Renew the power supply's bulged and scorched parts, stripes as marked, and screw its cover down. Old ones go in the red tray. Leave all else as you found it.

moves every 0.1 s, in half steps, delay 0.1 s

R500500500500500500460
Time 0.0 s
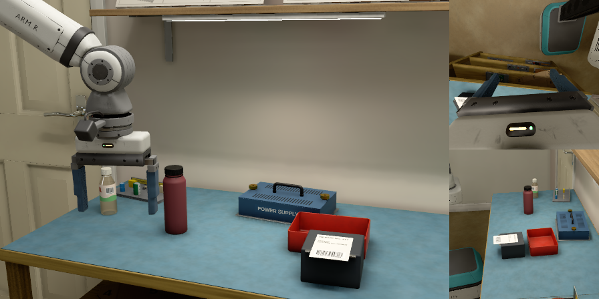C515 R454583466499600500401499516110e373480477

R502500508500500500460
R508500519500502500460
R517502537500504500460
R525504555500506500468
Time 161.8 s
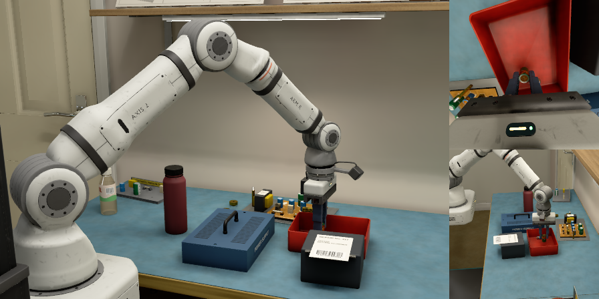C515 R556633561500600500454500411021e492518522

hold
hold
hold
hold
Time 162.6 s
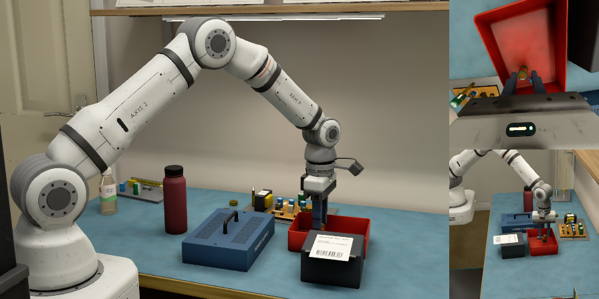C515 R556629561500600500454500411031e491517522

R488464508500510500500
R474484518500520500500
R456496534500532500500
R441498545500544500500
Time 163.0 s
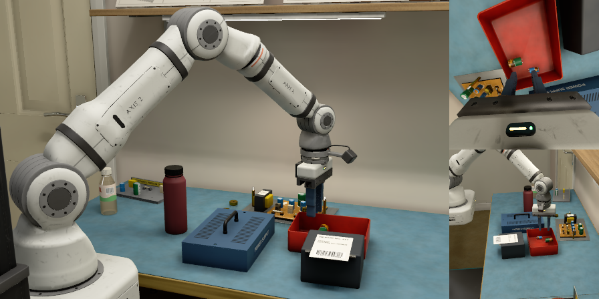C515 R552623564500600500444500417031e488513521

R421500557501558502500
R409500565502568501500
R402500571502572499500
R401500572500574500500
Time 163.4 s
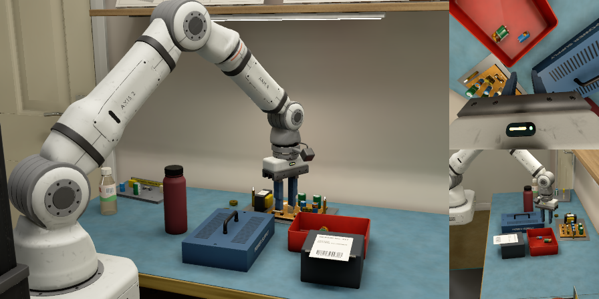C515 R534623577500600500414500450031e479509527

R401498574501576502500
R401500572501576502500
R401500572502576501500
R401500574502574501500
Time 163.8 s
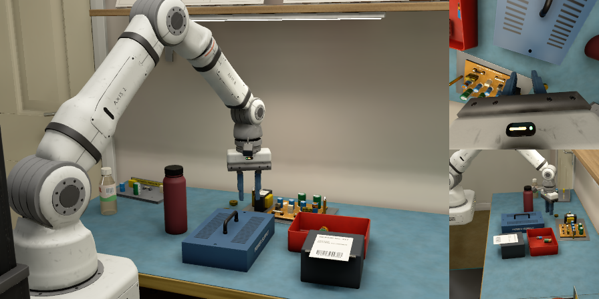C515 R512623593501600499400501504031e468506535

R401500572501574502500
R401500572501576502500
R401500572502576501500
R399498572502576501500
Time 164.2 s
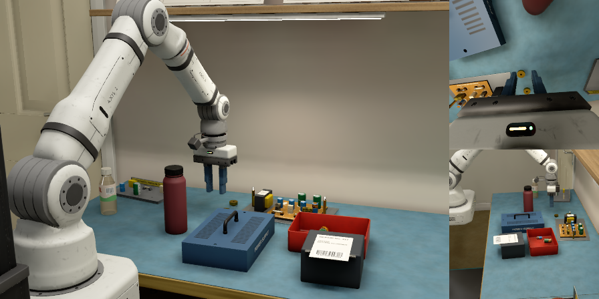C515 R491623609501600500418501557031e457507543

R399500572501576502500
R401500574501576502500
R401500574501576502500
R401498574502576501500
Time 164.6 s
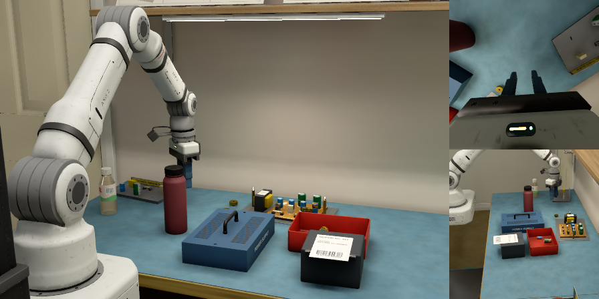C515 R469623625501600499462501592031e447511551

R401500572502574501500
R402500569501574502500
R407500566501570502500
R416498561502564501500
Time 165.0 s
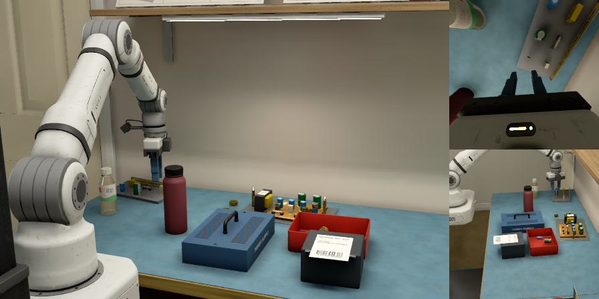C515 R447623641500600499517501599031e436518560

R433498549502552501500
R450500536501538502500
R469508522500524500500
R485514511500512500500
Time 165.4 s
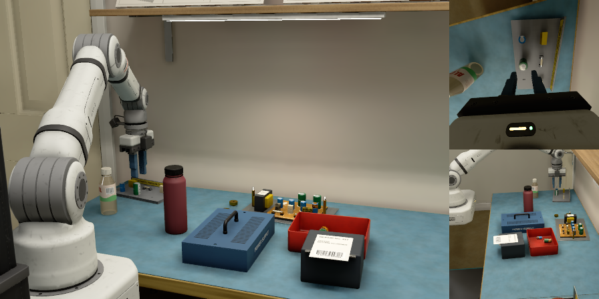C515 R434623651500600500550500587031e429525566

R495508504
hold
hold
R500500500
R500502500500502500500
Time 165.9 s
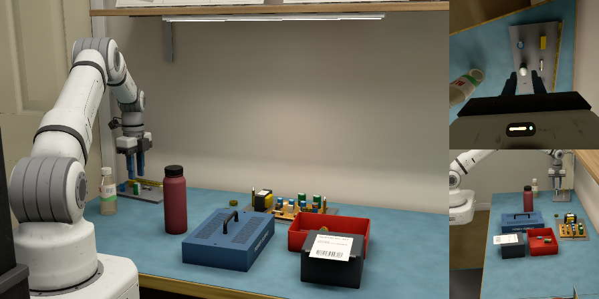C515 R432625652500600500552500585031e428528567

R499510498500504500500
R499518498502506499500
R501526498502506499500
R501530498500504500500
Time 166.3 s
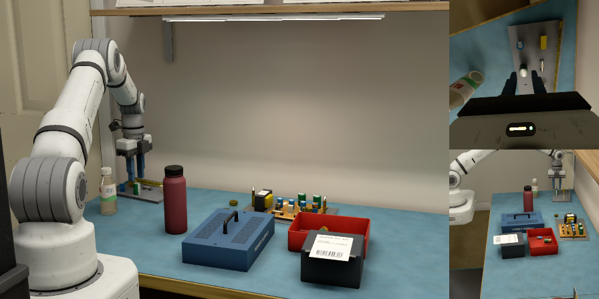C515 R432627652500600500555500584031e428528567

R499528498
R499522498
R499512498
hold
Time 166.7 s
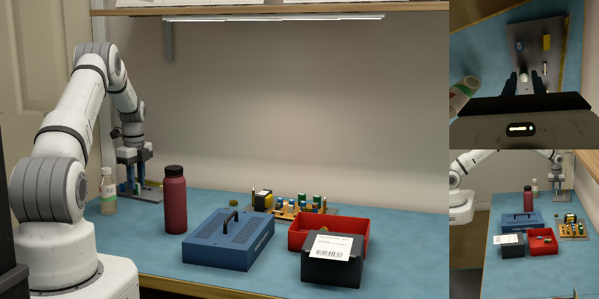C515 R432633651500600500556500583031e428531569

hold
R500498500500500500469
hold
hold
hold
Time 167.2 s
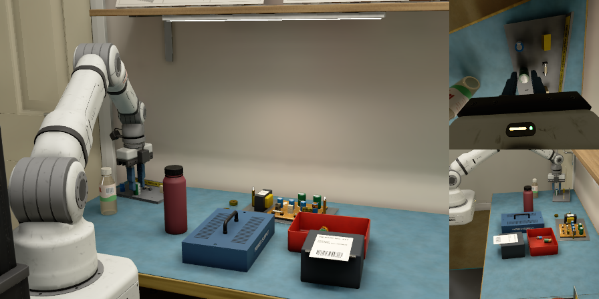C515 R432633651500600500556500583025e428531569

hold
hold
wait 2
R500486500
R500470500
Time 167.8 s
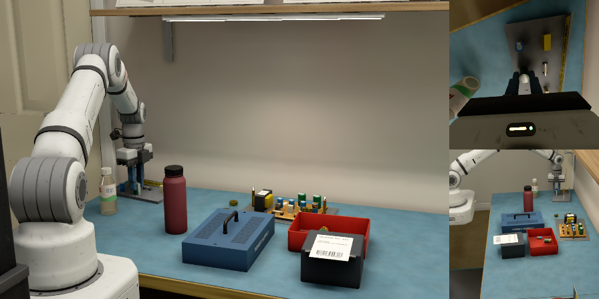C515 R432633651500600500556500583021e428531569

R506448498500496500500
R513436496500490500500
R529440491500476500500
R546456486500462500500
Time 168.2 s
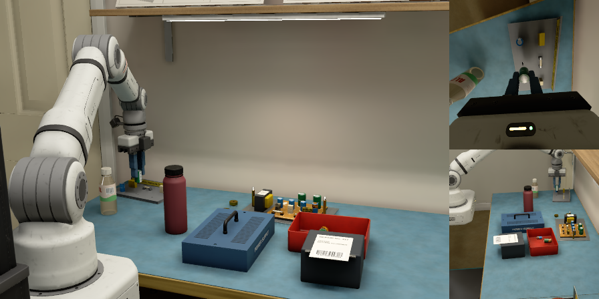C515 R435622651500600500551500586021e428526566

R566476482500444500500
R585492478498428499500
R599500474498418499500
R606502472499410498500
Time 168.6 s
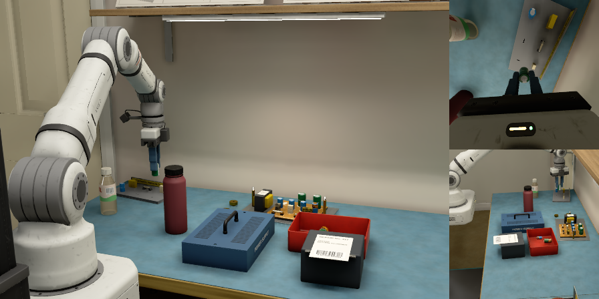C515 R450617647500600500507500600021e435522562

R610500471500406500500
R610498471499406498500
R610500471499408498500
R608500471499406498500
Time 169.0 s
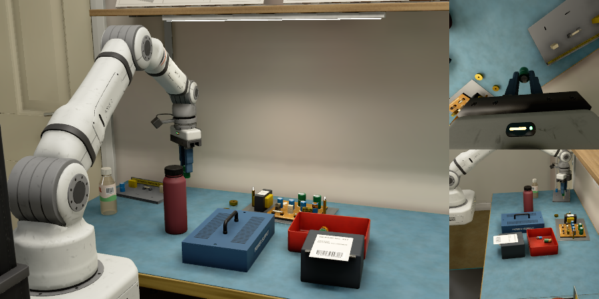C515 R474617640500600500442500581021e447521559

R608498471499406498500
R608500471499406498500
R610500471499406498500
R610498471499406498500
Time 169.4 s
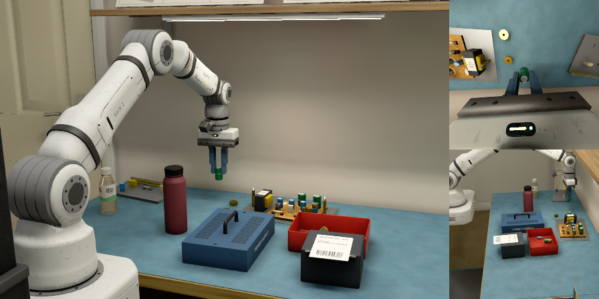C515 R498618634500600500403500524021e459524557

R610500471499406498500
R608500471499406498500
R605500473499410498500
R601498474499414498500
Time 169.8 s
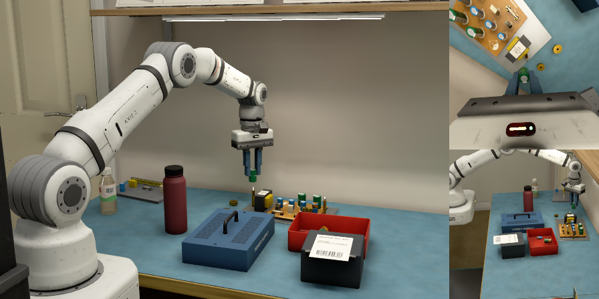C515 R522617628500600500411500455021e471530554

R587498476500426500500
R571502480500438500500
R550508487499454498500
R533518492499470498500
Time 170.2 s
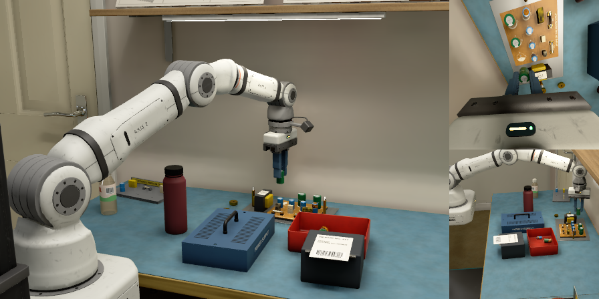C515 R540618623500600500445500416021e482540552

R517538495500484500500
R508554498
R500550500
R498534501
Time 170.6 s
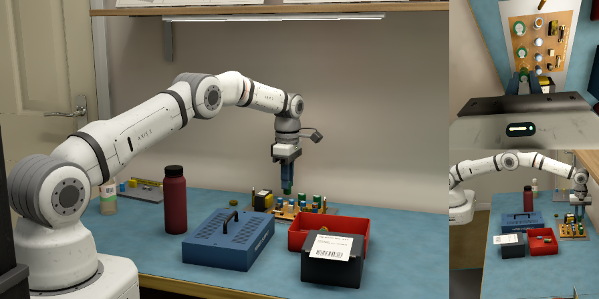C515 R544627622499600500454499411021e485547553

R500516500
hold
R500498500
hold
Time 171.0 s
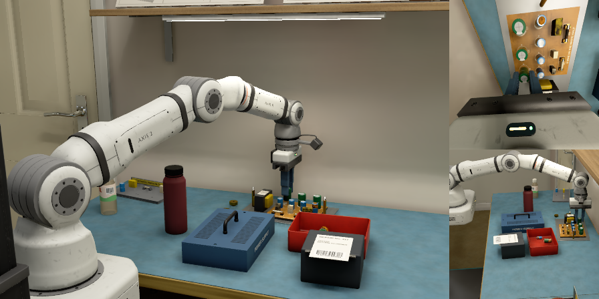C515 R544630622500600500454500411021e485549553

hold
hold
R500504500
R500510500
R498512501
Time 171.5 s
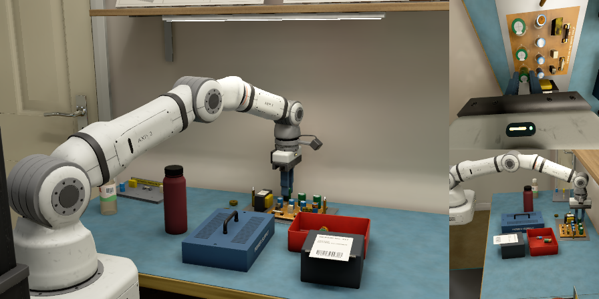C515 R543631622500600500454500411021e485549553

R498510501
R500508500
R500508500
hold
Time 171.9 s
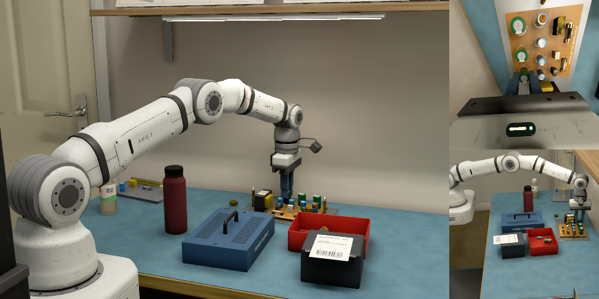C515 R543633622500600500454500411021e485551553

hold
R500508500
R500516500
R500522500
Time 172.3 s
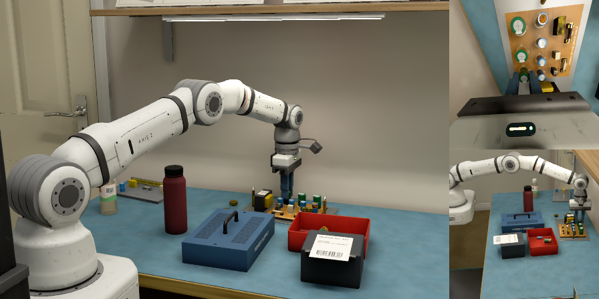C515 R543633622500600500454500411021e485551554

R500528500
R500528500500500500500
hold
R500522500
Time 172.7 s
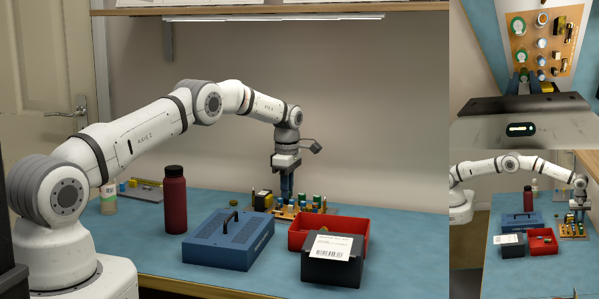C515 R543633622500600500454500411021e485551554

R500516500
R500510500
R500504500
hold
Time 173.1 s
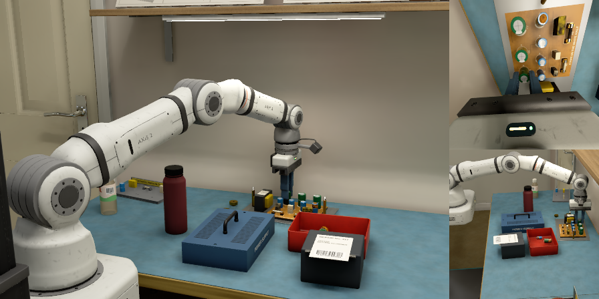C515 R543633622500600500454500411021e485551554

hold
R500498500
R500496500
hold
hold
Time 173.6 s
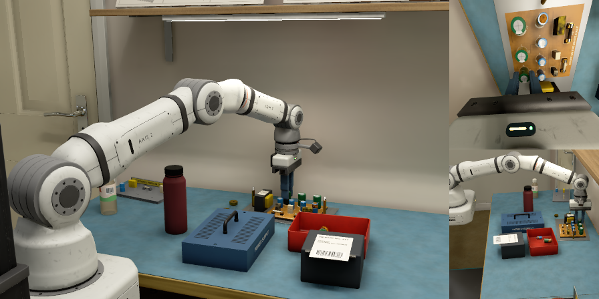C515 R543633622500600500454500411021e485551553

R500494500500500500510
hold
hold
hold
R500496500
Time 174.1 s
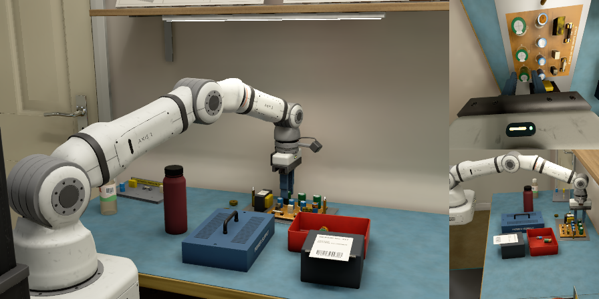C515 R543632622500600500454500411031e485550553

R500484500
R499472498502500499493
R503468495
R511472486500500500500
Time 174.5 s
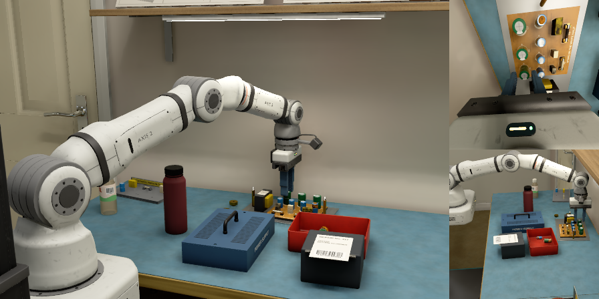C515 R543629622500600500454500411029e485548553

R524488474
R539498457
R553498440
R556498435
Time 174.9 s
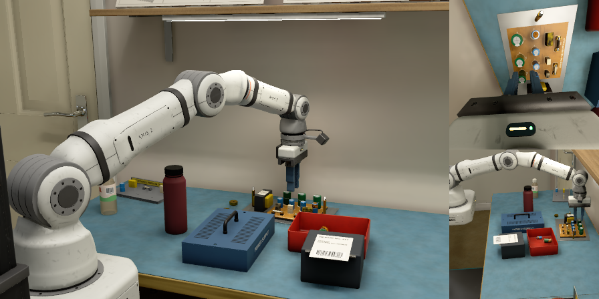C515 R548626617500600500454500411024e487545550

R549500441
R537502457
R522504475
R509506489
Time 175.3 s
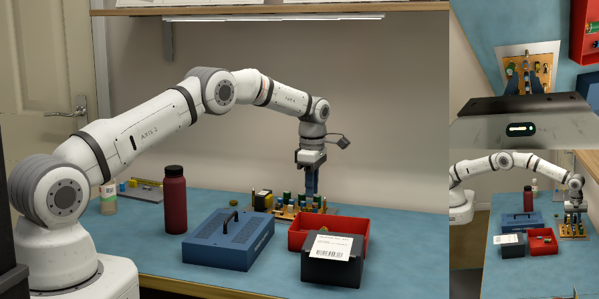C515 R559626605500600500454500411024e493543543

hold
R501500498
hold
hold
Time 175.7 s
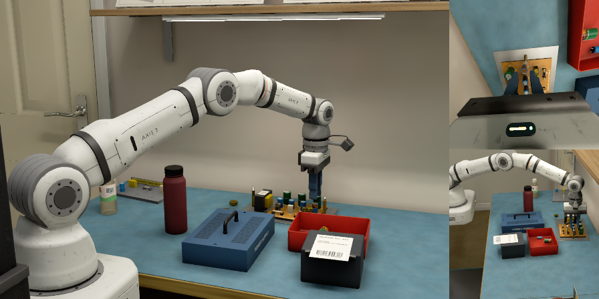C515 R560626603500600500454500411024e493544543

R500510500
R502520499
R501528498
R501532498
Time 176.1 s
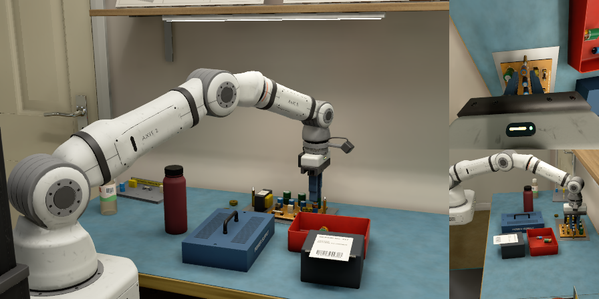C515 R560629603500600500454500411024e494545543

R499528498
R500520500
R500510500
hold
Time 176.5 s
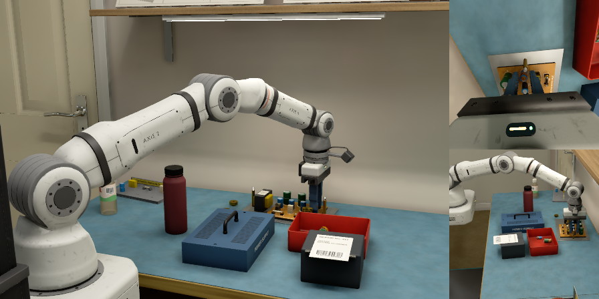C515 R560634603500600500454500411024e494547543

R500500500
R500500500500500500476
hold
hold
hold
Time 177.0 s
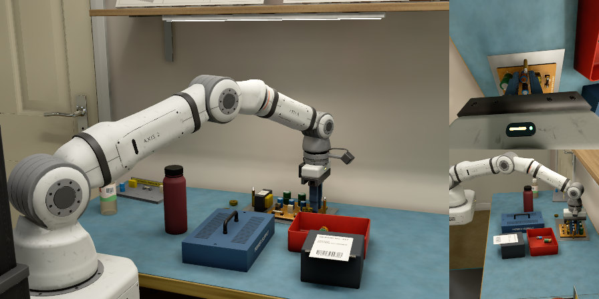C515 R561635603500600500454500411017e494548543

hold
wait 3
R499494498
R499488498
R499486498
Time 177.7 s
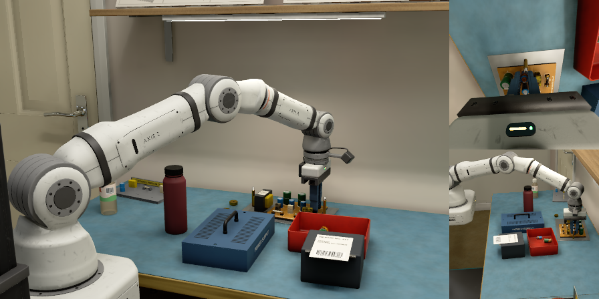C515 R561634603500600500454500411015e494547543

R500484500
R500472500
R500458500
R498442501
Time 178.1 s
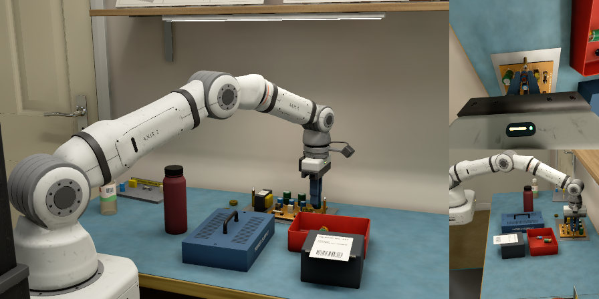C515 R561629603500600500454500411015e494545543

R498436501
R500446500
R500464500
R500484500
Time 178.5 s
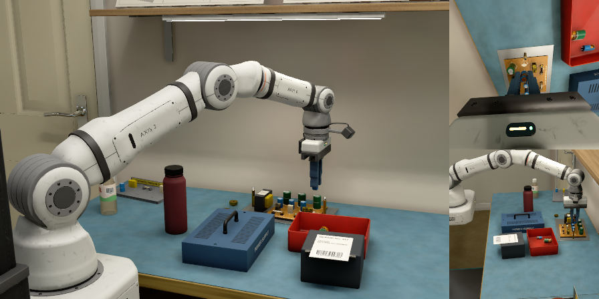C515 R560617603500600500454500411015e492540542

R500494500
hold
hold
R498500486
R496500472
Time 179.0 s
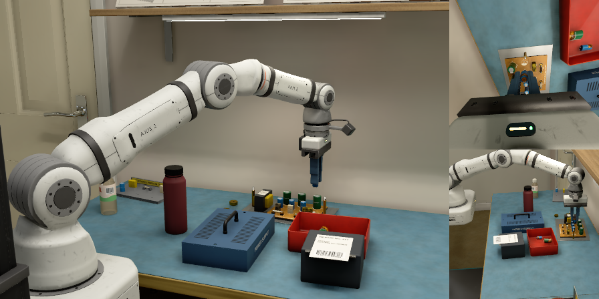C515 R561616603500600500454500411015e492540542

R493498450
R491498430
R487498408
R487500393
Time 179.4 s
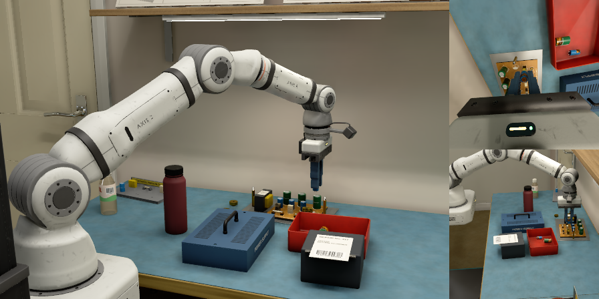C515 R559616593500600500454500411015e491529536

R485500388
R485500388
R486504400
R487514416
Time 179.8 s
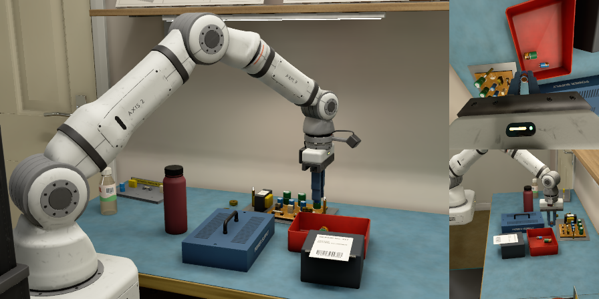C515 R556616569500600501454501411015e487513523

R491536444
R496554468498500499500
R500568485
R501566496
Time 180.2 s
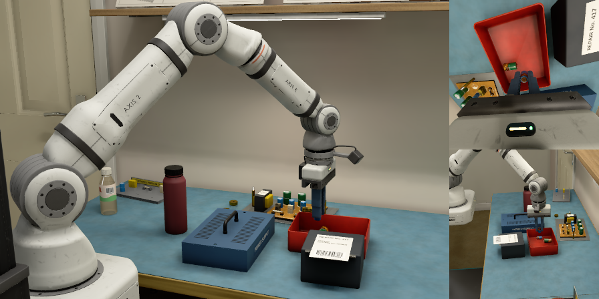C515 R554624555500600500454500411015e488511517

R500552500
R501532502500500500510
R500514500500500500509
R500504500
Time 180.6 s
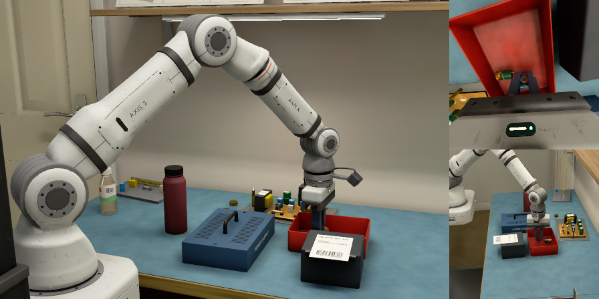C515 R554635555500600500454500411015e492516519

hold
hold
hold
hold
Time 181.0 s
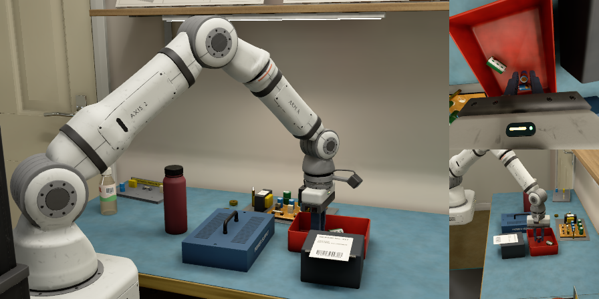C515 R554636555500600500454500411024e492516519

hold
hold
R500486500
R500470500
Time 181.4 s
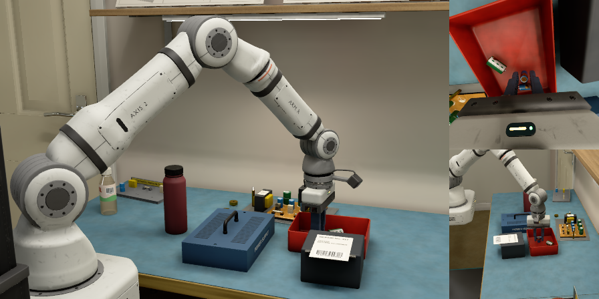C515 R554636555500600500454500411024e492516519

R498452501
R495442504
R484454515
R468474531
